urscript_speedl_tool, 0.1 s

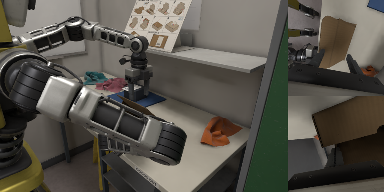R 30 454 717, 74 22 63, -64 -6 77, 2. L -20 329 801, -1 100 0, 74 0 68, 70. Base. Camera 550, 0 39 92, 100 0 0

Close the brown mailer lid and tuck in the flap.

speedl(in_tool([0.000, 0.000, 0.000, 0.00, 0.00, 0.00]), a=5) # right
rq_move(255) # right
speedl(in_tool([0.000, 0.000, 0.000, 0.00, 0.00, 0.00]), a=5) # left
rq_move(93) # left
set_base([0.000, 0.000, 0.00])
